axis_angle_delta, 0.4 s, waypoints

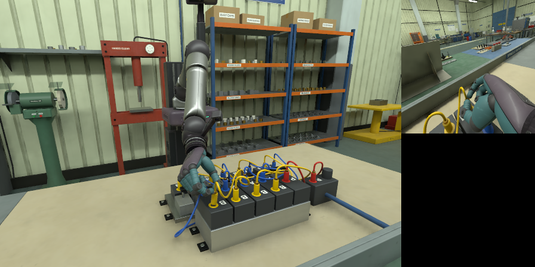R 804 -168 954, 67 29 -68, 52 -84 16, 0, tips 20 36 104, 19 56 107, 6 44 67, -10 41 60, -22 40 54. Base. Camera 1195 -350 1212, -90 35 -25, 37 93 -3

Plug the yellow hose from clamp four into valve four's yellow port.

position: -0.3 0.1 -1.9; rotation: 0.11 0.99 -0.02 1.3; gripper: 0.0; thumb: -0.1 1.0 -0.3; index: 0.2 -1.0 -0.5; middle: 0.0 0.1 -0.4; ring: -0.1 0.1 -0.2; little: 0.0 0.1 -0.2
base: 0.0 0.1 0.0
